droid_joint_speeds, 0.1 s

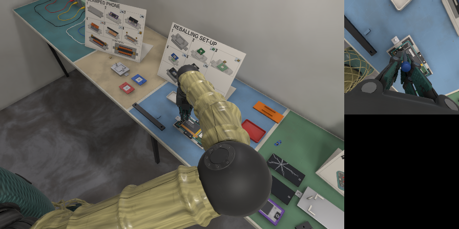R joints 134 46 32 103 -64 -64 -165, 733 -356 98, 0 0 -100, 35 -94 -1, 8. Torso joints 546. Base. Camera 218 -550 856, 52 26 -81, 44 -90 -1

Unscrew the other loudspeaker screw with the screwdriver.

[-0.07, 0.12, 0.12, 0.00, -0.06, -0.02, -0.25, 0.95, 0.011, 0.000, 0.000, 0.00]
